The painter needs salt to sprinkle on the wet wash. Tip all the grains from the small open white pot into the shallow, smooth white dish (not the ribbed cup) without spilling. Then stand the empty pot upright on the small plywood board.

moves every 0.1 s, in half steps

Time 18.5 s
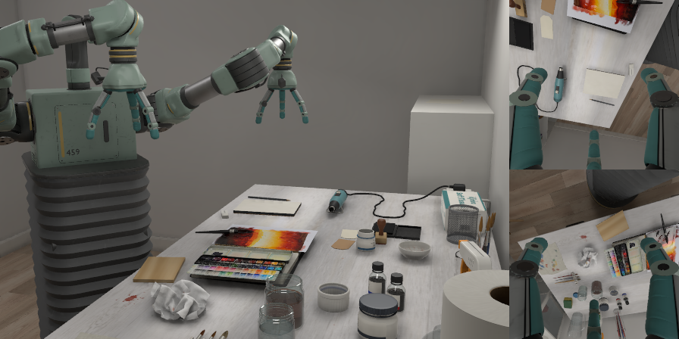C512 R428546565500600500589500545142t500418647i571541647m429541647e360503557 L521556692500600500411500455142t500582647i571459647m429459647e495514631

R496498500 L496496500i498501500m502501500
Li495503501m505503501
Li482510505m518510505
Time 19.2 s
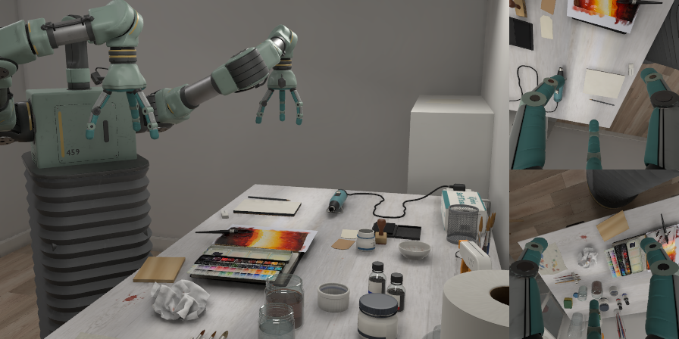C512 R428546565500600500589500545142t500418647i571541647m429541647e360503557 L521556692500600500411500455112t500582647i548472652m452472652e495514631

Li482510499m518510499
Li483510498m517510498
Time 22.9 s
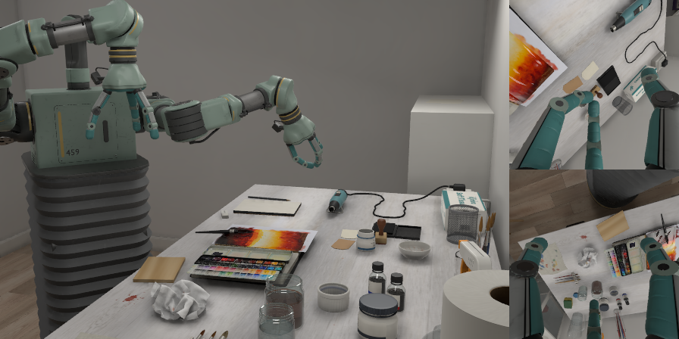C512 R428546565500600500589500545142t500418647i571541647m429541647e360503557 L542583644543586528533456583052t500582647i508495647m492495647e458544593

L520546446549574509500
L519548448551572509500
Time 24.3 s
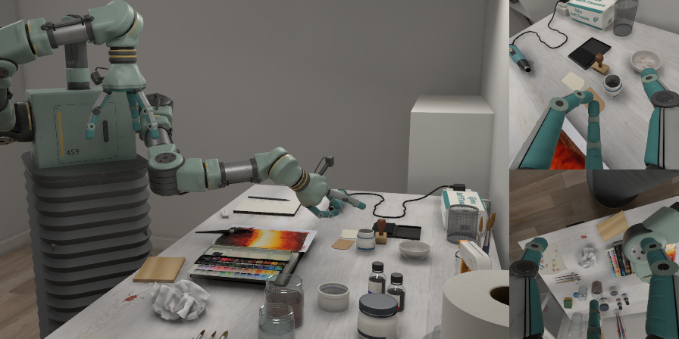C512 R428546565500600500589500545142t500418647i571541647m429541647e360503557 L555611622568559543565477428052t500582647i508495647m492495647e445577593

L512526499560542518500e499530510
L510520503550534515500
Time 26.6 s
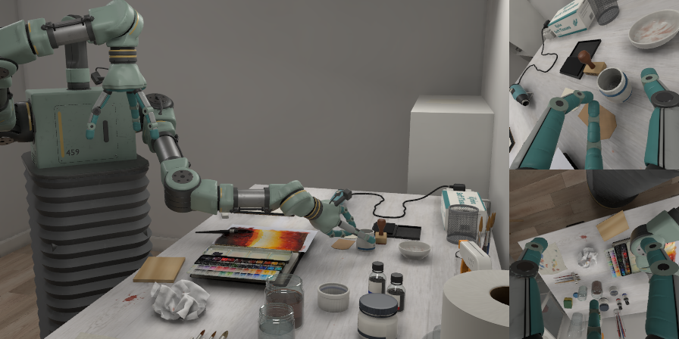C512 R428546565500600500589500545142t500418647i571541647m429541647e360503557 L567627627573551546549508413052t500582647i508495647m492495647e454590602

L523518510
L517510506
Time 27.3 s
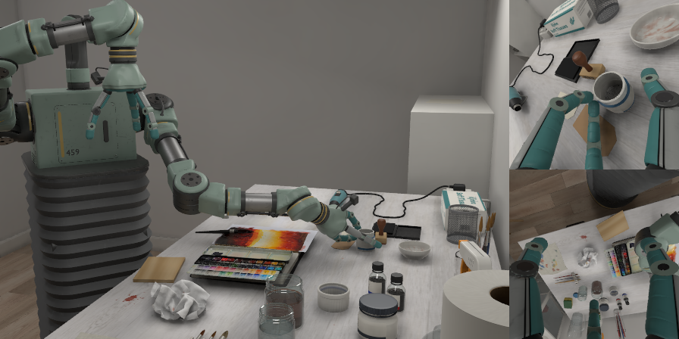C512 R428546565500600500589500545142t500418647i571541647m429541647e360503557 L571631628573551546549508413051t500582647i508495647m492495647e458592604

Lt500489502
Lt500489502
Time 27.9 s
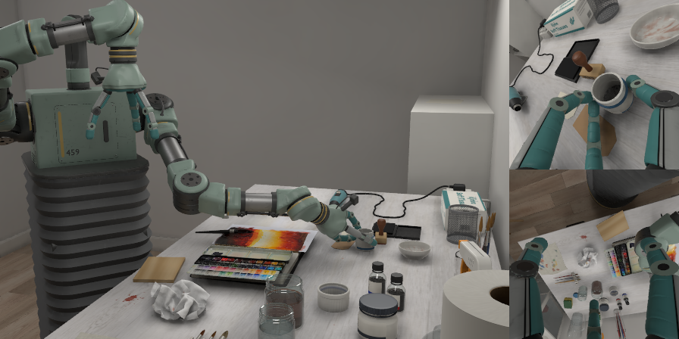C512 R428546565500600500589500545142t500418647i571541647m429541647e360503557 L571631628573551546549508413037t500560648i508495647m492495647e458592604

Lt500491498
hold
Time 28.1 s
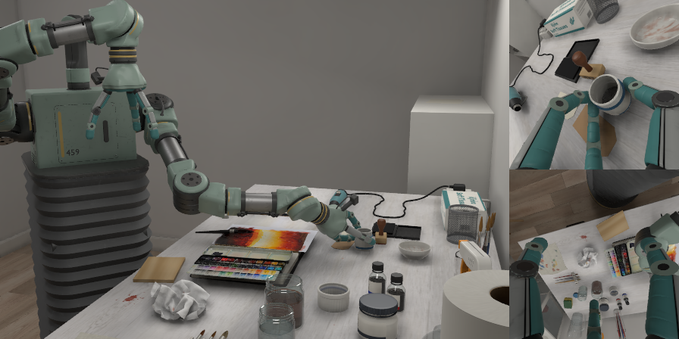C512 R428546565500600500589500545142t500418647i571541647m429541647e360503557 L571631628573551546549508413034t500555647i508495647m492494647e458592604

Lt500493499m499502500
Lt500492499m499504500
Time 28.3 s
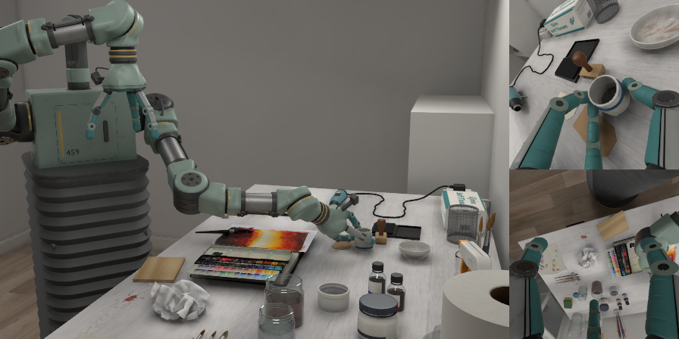C512 R428546565500600500589500545142t500418647i571541647m429541647e360503557 L571631628573551546549508413034t500554646i508494647m492493647e458592604

Lt500490499m499506499
Lt500490499i501502500m499508499
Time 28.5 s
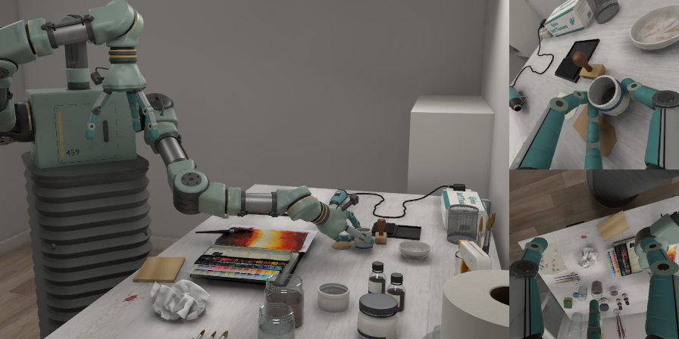C512 R428546565500600500589500545142t500418647i571541647m429541647e360503557 L571631628573551546549508413033t500553646i508494647m491493647e458592604

L498494500m500509498
L498478502t500490500i501504500m500511497
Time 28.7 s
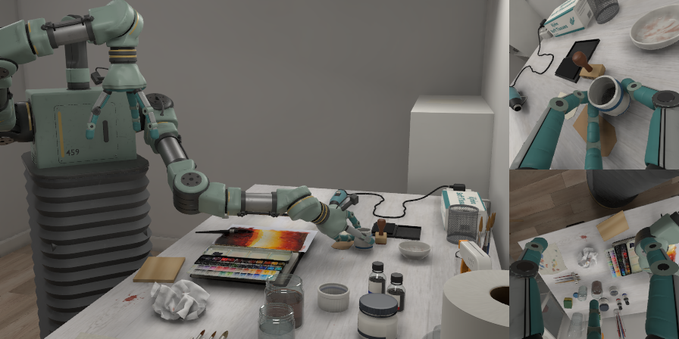C512 R428546565500600500589500545142t500418647i571541647m429541647e360503557 L571630628573551546549508413033t500552646i509494647m491493647e458592604

L500458502502502500500
L506432501506508503500
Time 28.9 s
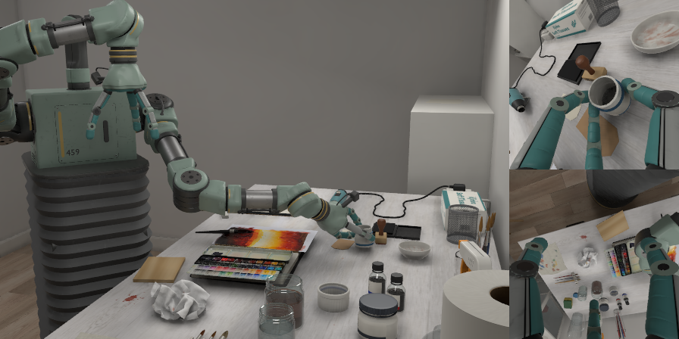C512 R429546565500600500589500545142t500418647i571541647m429541647e360503557 L571627628573551546549508413033t500553646i509495647m490494647e458590604

L514418501515516508500
L524414499526526515500
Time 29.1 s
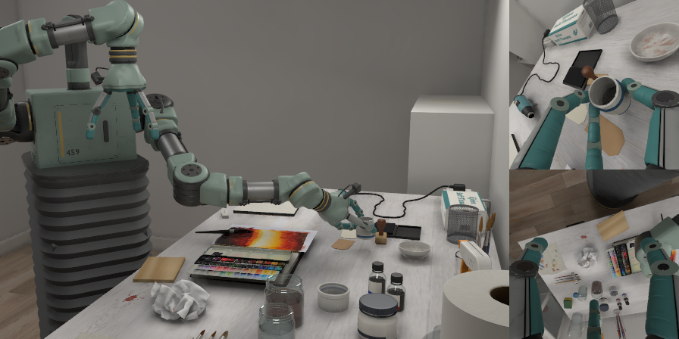C512 R428546565500600500589500545142t500418647i571541647m429541647e360503557 L573620628574551544544514411033t500553647i509496647m490494647e458586601

L532420499534532521500
L538430498541538522500
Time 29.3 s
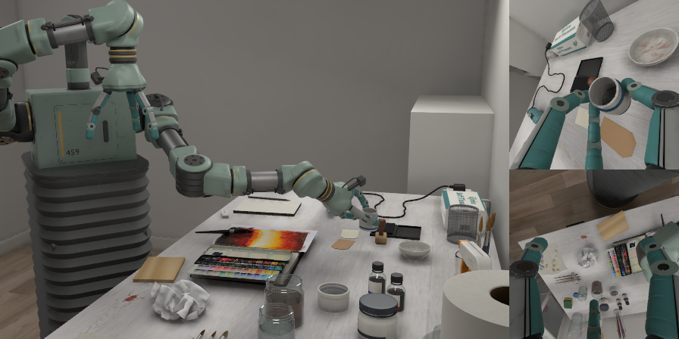C512 R428546565500600500589500545142t500418647i571541647m429541647e360503557 L576614628575551542533526409033t500553647i509496647m490494647e460580600

L544440495542538522500
L548450495542540522500
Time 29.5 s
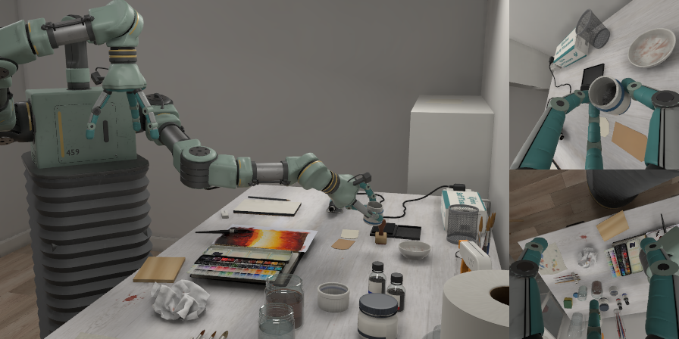C512 R428546565500600500589500545142t500418647i571541647m429541647e360503557 L580609627576551540521539410033t500553647i509496647m490494647e464574599

L552460493542540522500
L555470492542540520500
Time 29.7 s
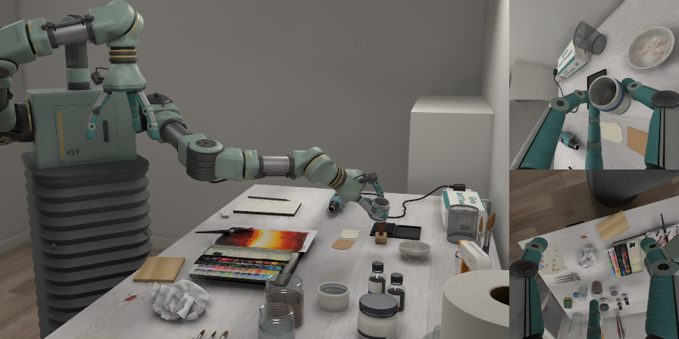C512 R428546565500600500589500545142t500418647i571541647m429541647e360503557 L585606626577551537507551414033t500553647i509496647m490494647e468570600

L555480490542540520500
L557490490542540518500
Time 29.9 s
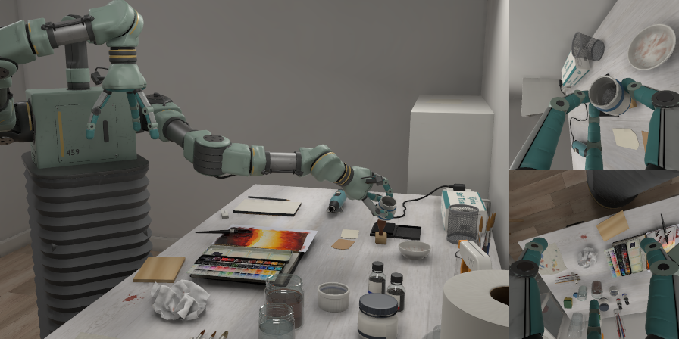C512 R428546565500600500589500545142t500418647i571541647m429541647e360503557 L590605625578551535494562422033t500553647i509496647m490494647e472567602

L557498488542540518500
L557508488544540517500
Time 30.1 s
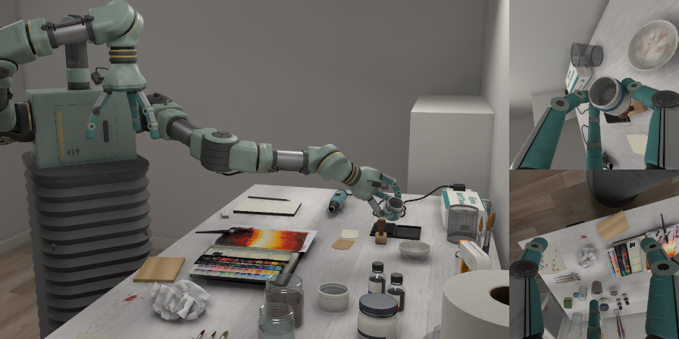C512 R428546565500600500589500545142t500418647i571541647m429541647e360503557 L595605624580551532482571432033t500553647i509496647m490494647e477566605

L557516486544540517500
L553526486544540515500
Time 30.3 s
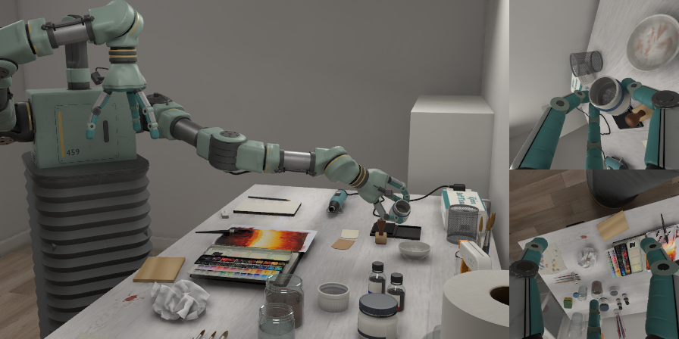C512 R428546565500600500589500545142t500418647i571541647m429541647e360503557 L600607623580552529470578445033t500553647i509496647m490494647e482566609

L551534487542538514500
L545540487533532511500
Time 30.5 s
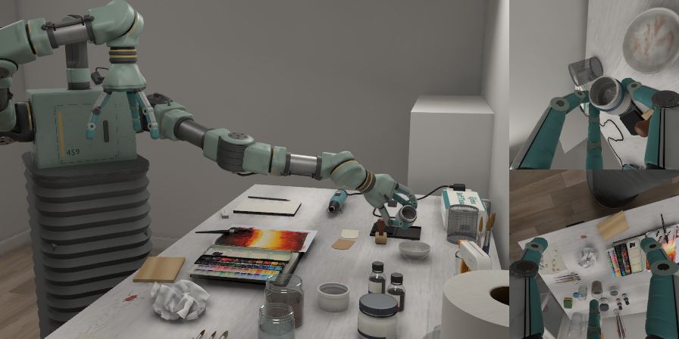C512 R428546565500600500589500545142t500418647i571541647m429541647e360503557 L605610621582551527462583459033t500553647i509496647m490494647e486568614

L537540492523522508500
L522528498513512505500
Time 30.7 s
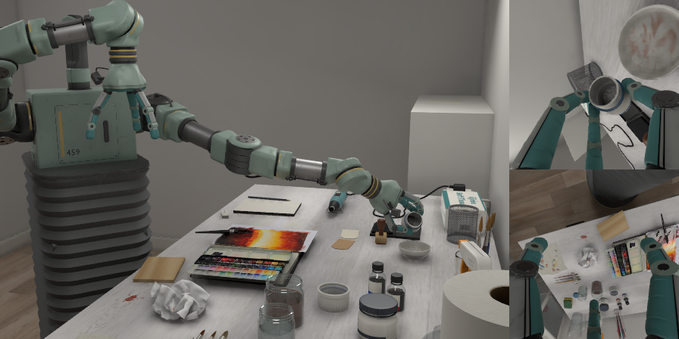C512 R429546565500600500589500545142t500418647i571541647m429541647e360503557 L609614620582552525457584467033t500553647i509496647m490494647e491570620

L508512501
hold
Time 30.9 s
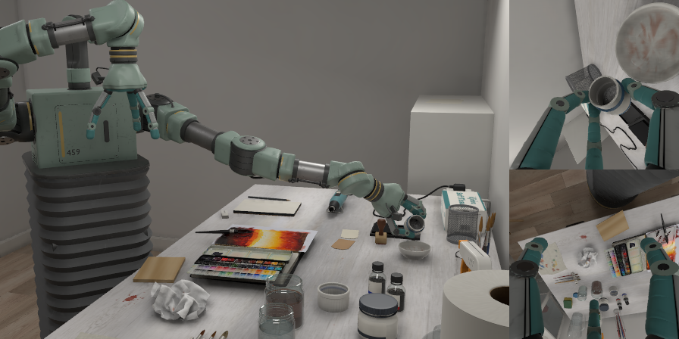C512 R429546565500600500589500545142t500418647i571541647m429541647e360503557 L610616620582552525456584469033t500553647i509496647m490494647e494572623

hold
hold
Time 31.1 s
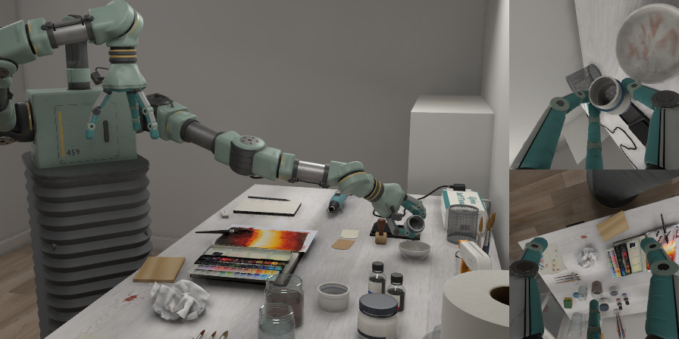C512 R428546565500600500589500545142t500418647i571541647m429541647e360503557 L610616620582552525456584468033t500553647i509496647m490494647e494572623

hold
hold
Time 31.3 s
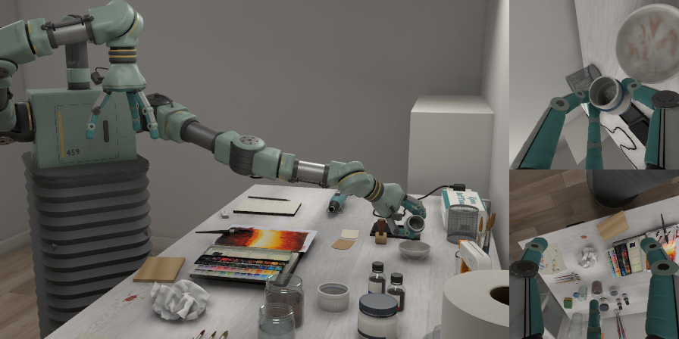C512 R428546565500600500589500545142t500418647i571541647m429541647e360503557 L610616620582552525456584468033t500553647i509496647m490494647e494572623

L492494503
L490494503
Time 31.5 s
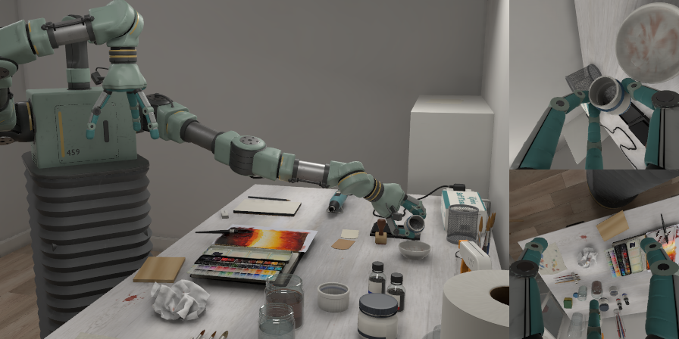C512 R429546565500600500589500545142t500418647i571541647m429541647e360503557 L610616620582552525456584468033t500553647i509496647m490494647e494572623

L490492503
hold
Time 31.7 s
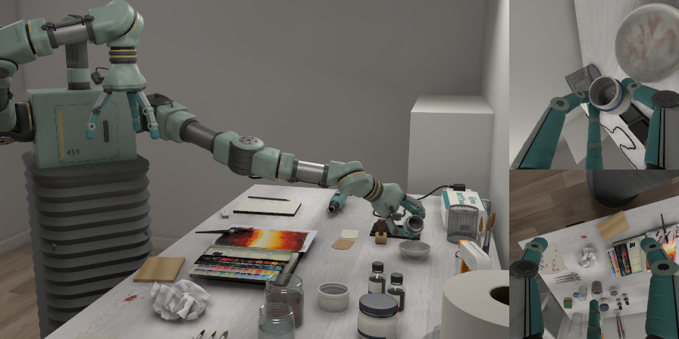C512 R428546565500600500589500545142t500418647i571541647m429541647e360503557 L609616620582552525456584468033t500553647i509496647m490494647e493572623

hold
hold
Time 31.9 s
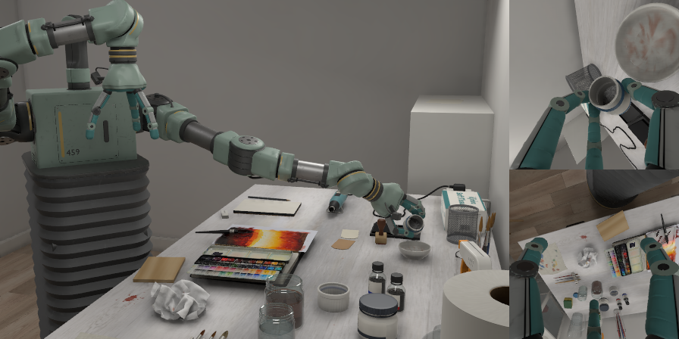C512 R428546565500600500589500545142t500418647i571541647m429541647e360503557 L609615620582552525456584468033t500553647i509496647m490494647e493572622

L498492500508506501500
L500488498519512504500
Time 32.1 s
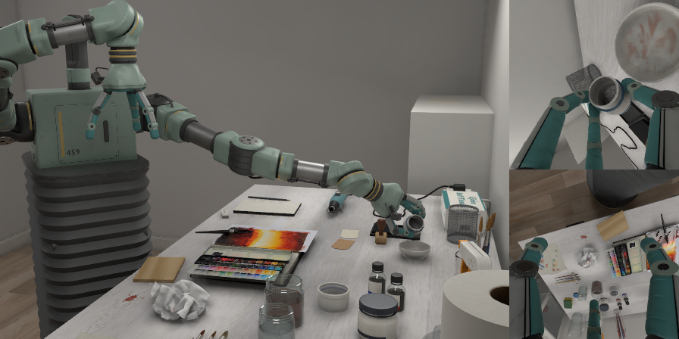C512 R428546565500600500589500545142t500418647i571541647m429541647e360503557 L610615620582552525455585471033t500553647i509496647m490494647e493572622

L502486496529518505500
L501486492533522505500
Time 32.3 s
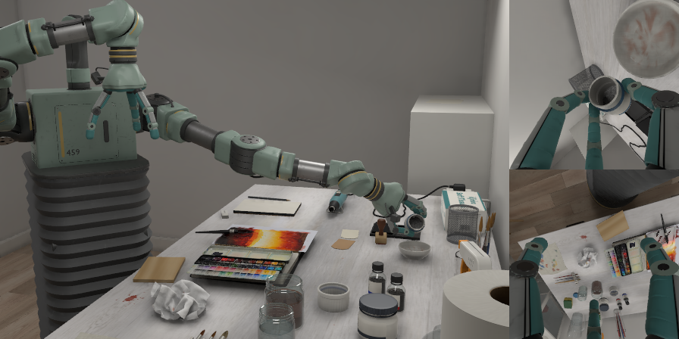C512 R428546565500600500589500545142t500418647i571541647m429541647e360503557 L610614619582551525453586481033t500553647i509496647m490494647e494571623

L501492490537524504500
L501496488540526502500
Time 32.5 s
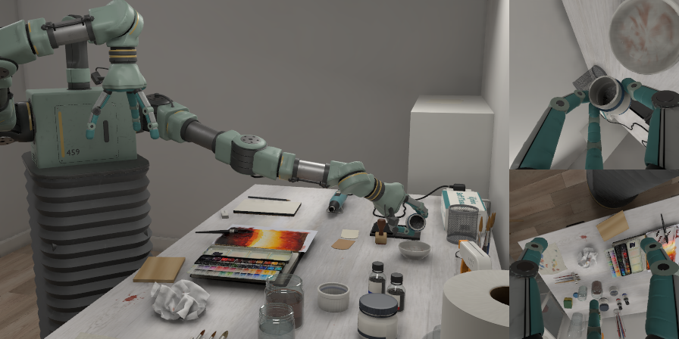C512 R428546565500600500589500545142t500418647i571541647m429541647e360503557 L611614618584549524451587494033t500553647i509496647m490494647e495571624

L501500488542528500500
L501504486542528498500
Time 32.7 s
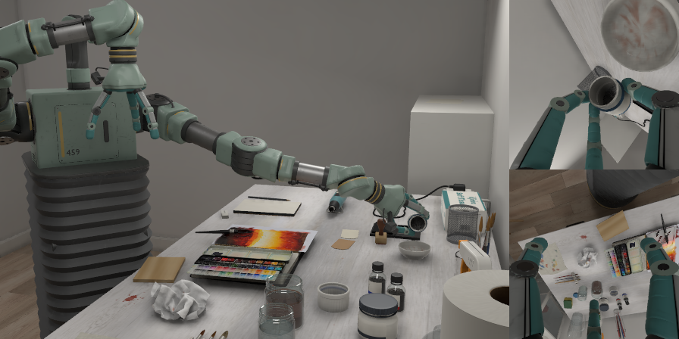C512 R428546565500600500589500545142t500418647i571541647m429541647e360503557 L612615617586546523451587510033t500553647i509496647m490494647e495573625

L498504484544528495500
L496504484546528493500
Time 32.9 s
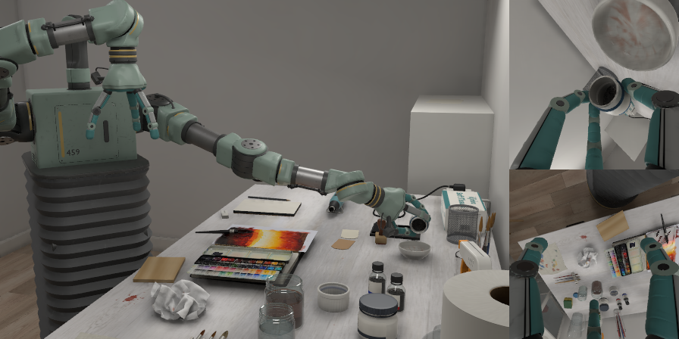C512 R428546565500600500589500545142t500418647i571541647m429541647e360503557 L612615615588542522453585525033t500553647i509496647m490494647e495574626

L494504485545528491500
L492502483543526491500
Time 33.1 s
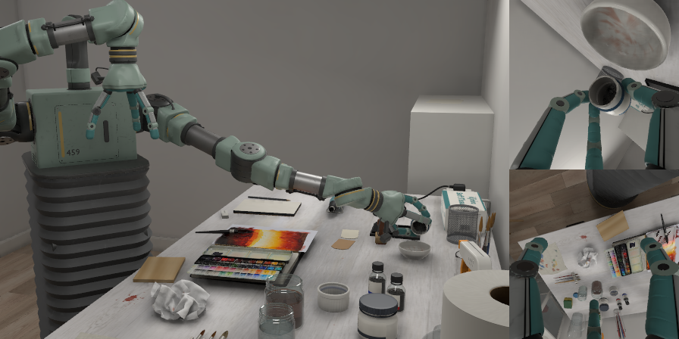C512 R428546565500600500589500545142t500418647i571541647m429541647e360503557 L612616613591537520458582540033t500553647i509496647m490494647e494577626

L492502485541524492500
L490500485539522492500
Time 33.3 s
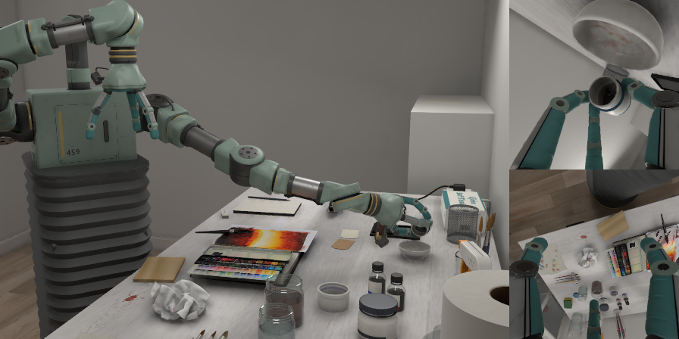C512 R428546565500600500589500545142t500418647i571541647m429541647e360503557 L612617612593533518463577553033t500553647i509496647m490494647e493579626

L491498487537520490500
L489496487535518490500
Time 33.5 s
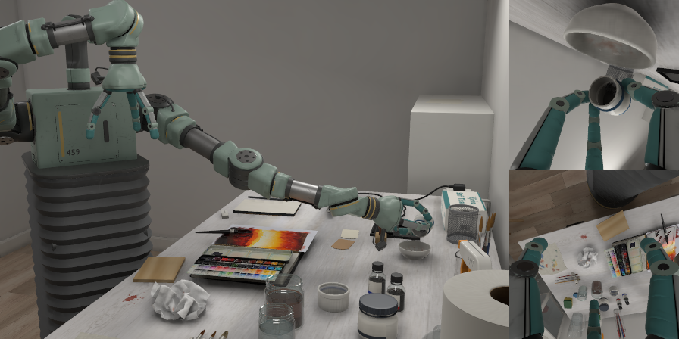C512 R428546565500600500589500545142t500418647i571541647m429541647e360503557 L612617610595528515469571563033t500553647i509496647m490494647e492582627

L489492487535516490500
L487492487535514490500
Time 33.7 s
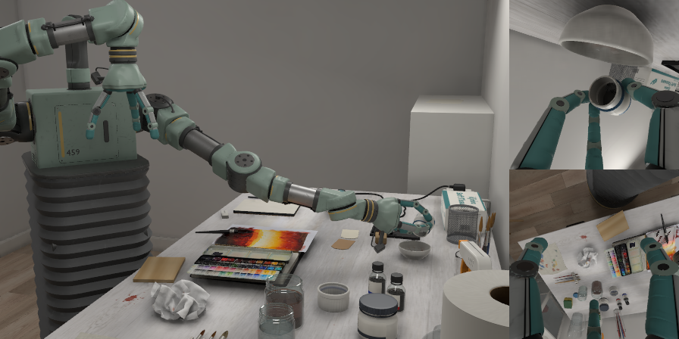C512 R428546565500600500589500545142t500418647i571541647m429541647e360503557 L612617609596524514474565572033t500553647i509496647m490494647e491584626

L487490487535514490500
L487490489537514488500
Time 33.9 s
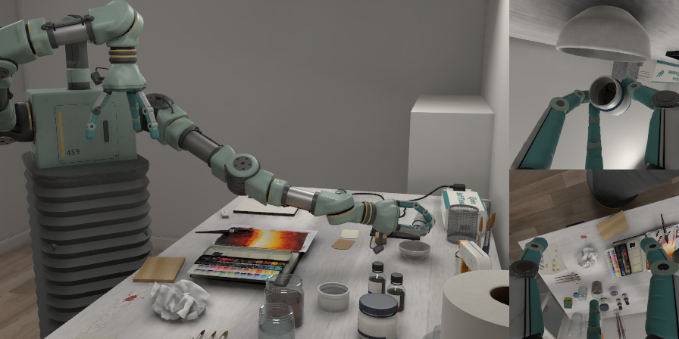C512 R428546565500600500589500545142t500418647i571541647m429541647e360503557 L611616607597520512479557579033t500553647i509496647m490494647e491585627

L487490489537514488500
L487488489537514488500
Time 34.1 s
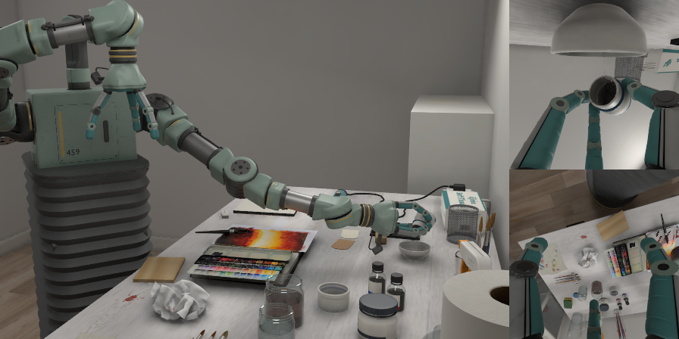C512 R428546565500600500589500545142t500418647i571541647m429541647e360503557 L611616606598515510484549586033t500553647i509496647m490494647e490588627

L487488489537512490500
L487486491537510490500
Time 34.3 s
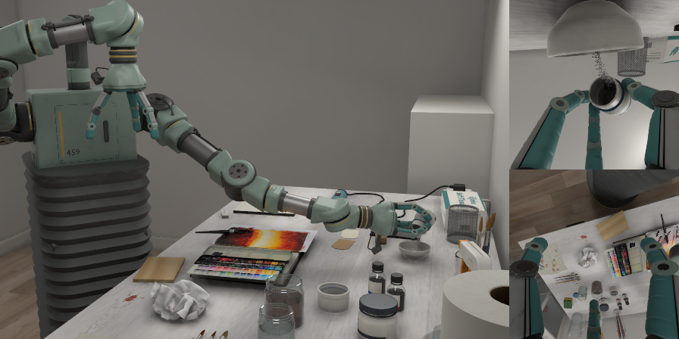C512 R428546565500600500589500545142t500418647i571541647m429541647e360503557 L610615605599511508488539591033t500553647i509496647m490494647e488590627

L485490492537510490500
L487490493537508490500
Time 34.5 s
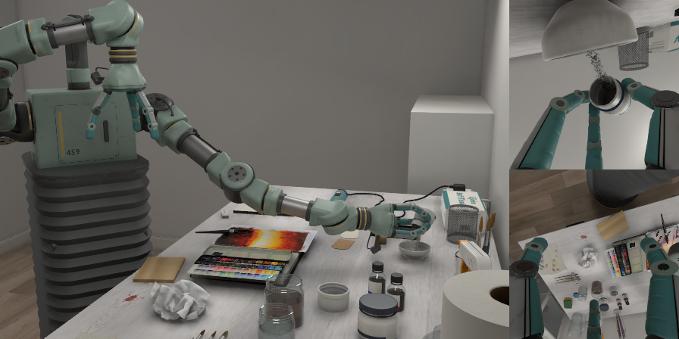C512 R428546565500600500589500545142t500418647i571541647m429541647e360503557 L609615604600508506492529595033t500553647i509496647m490494647e488591627

L487492493537508492500
L489492495538506494500
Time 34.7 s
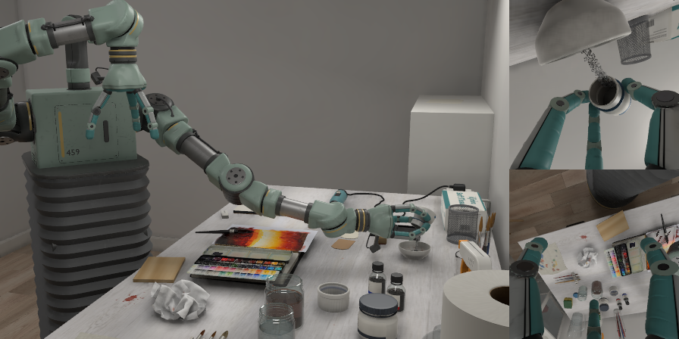C512 R428546565500600500589500545142t500418647i571541647m429541647e360503557 L609614603600505505495518598033t500553647i509496647m490494647e487592628

L490494497534504496500
L490496497530502497500
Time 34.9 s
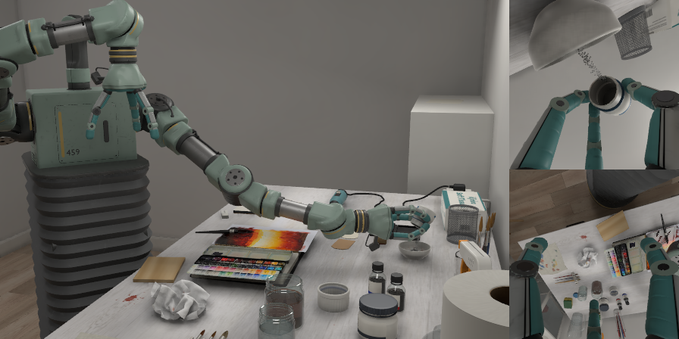C512 R428546565500600500589500545142t500418647i571541647m429541647e360503557 L608614603600503504496508600033t500553647i509496647m490494647e487593628

L490498499520502498500
L492496501512502499500
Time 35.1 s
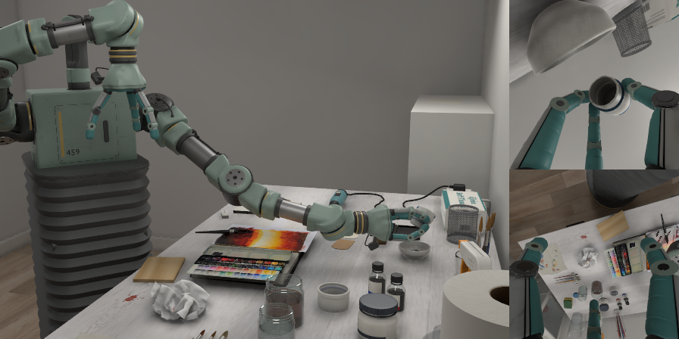C512 R428546565500600500589500545142t500418647i571541647m429541647e360503557 L608615602600503503497502600033t500553647i509496647m490494647e487593628

L494496503506500499500
hold
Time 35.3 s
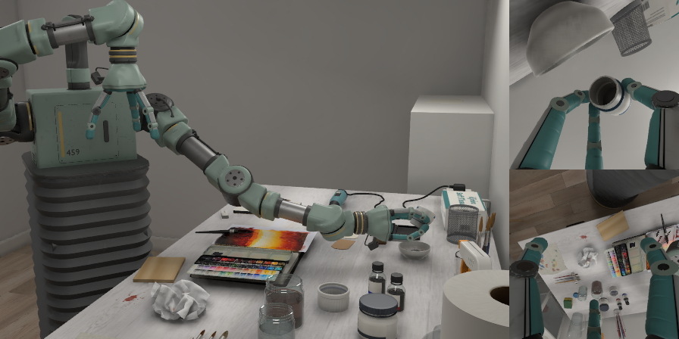C512 R428546565500600500589500545142t500418647i571541647m429541647e360503557 L608615602600503503497500600033t500553647i509496647m490494647e486594628

L494494505
hold
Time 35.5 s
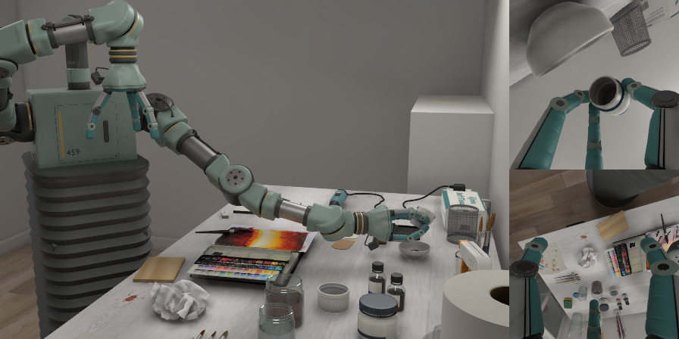C512 R428546565500600500589500545142t500418647i571541647m429541647e360503557 L608615602600502504496500600033t500553647i509496647m490494647e487593628

hold
hold
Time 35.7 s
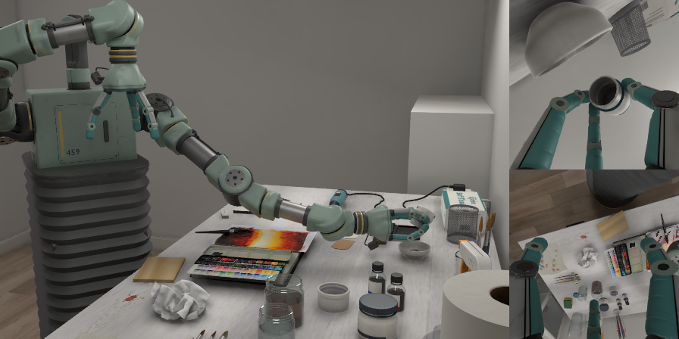C512 R428546565500600500589500545142t500418647i571541647m429541647e360503557 L608615602600502504496500600033t500553647i509496647m490494647e487594628

L486486499496510502500
L474480501492518503500
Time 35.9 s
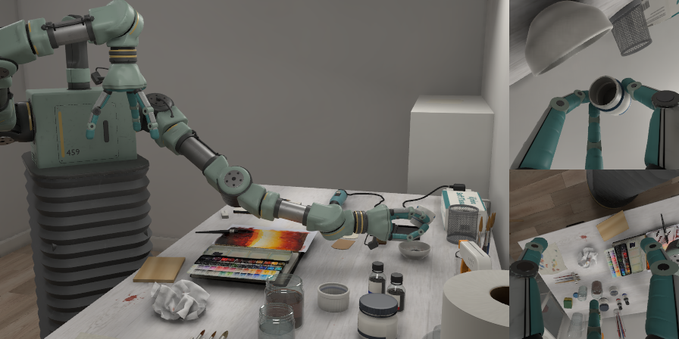C512 R429546565500600500589500545142t500418647i571541647m429541647e360503557 L607614602600503501499501600033t500553647i509496647m490494647e486594627

L462474502487526507500
L450468503477528512500
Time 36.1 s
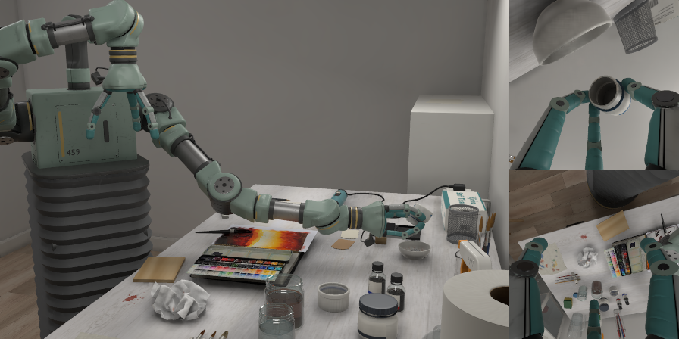C512 R428546565500600500589500545142t500418647i571541647m429541647e360503557 L604613602600505493507505600033t500553647i509496647m490494647e479598623

L444464504468530519500e437482432
L436464503461532526500e448458429
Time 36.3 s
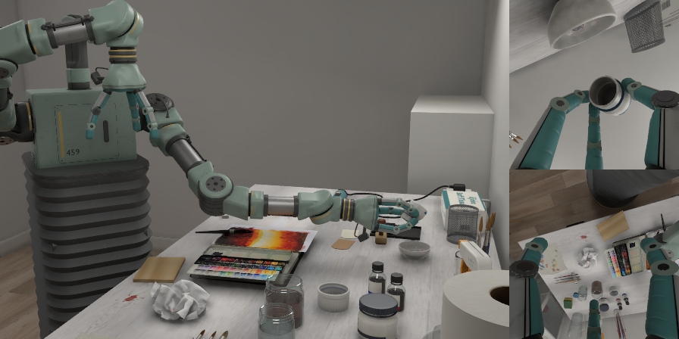C512 R428546565500600500589500545142t500418647i571541647m429541647e360503557 L599610602598510483515516598033t500553647i509496647m490494647e473597617

L430466505459532532500e463440434
L424468502458530539500
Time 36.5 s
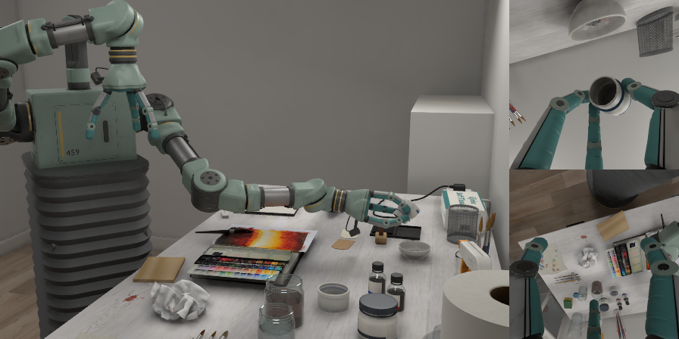C512 R428546565500600500589500545142t500418647i571541647m429541647e360503557 L594607602595517472522530593033t500553647i509496647m490494647e469593611

L418468501460528540500
L413468499462528544500
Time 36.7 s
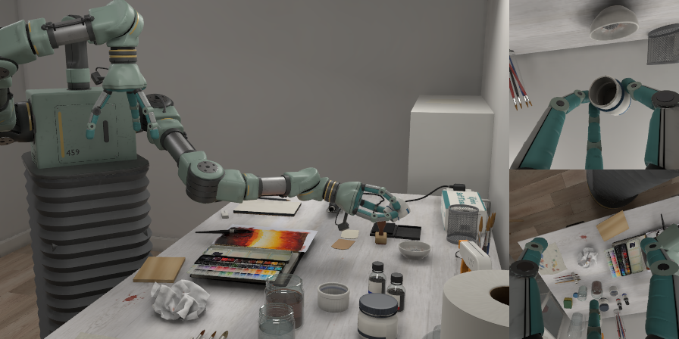C512 R428546565500600500589500545142t500418647i571541647m429541647e360503557 L587605601590524462525544587033t500553647i509496647m490494647e467585605

L409468499465526546500e504394461
L403470500465526550500e511384469
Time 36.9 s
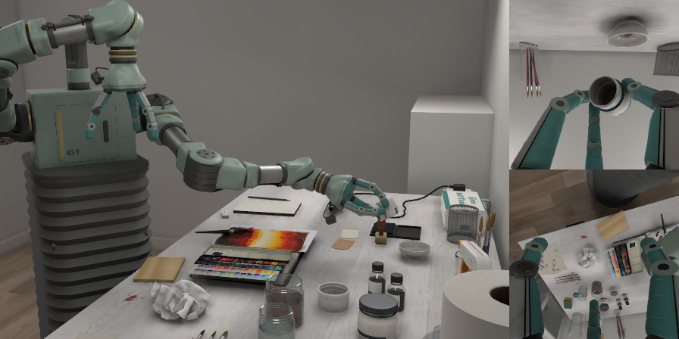C512 R428546565500600500589500545142t500418647i571541647m429541647e360503557 L579603601583531453524556579033t500553647i509496647m490494647e466577602

L399472499469524552500e514378476
L391474495472522555500e512378485
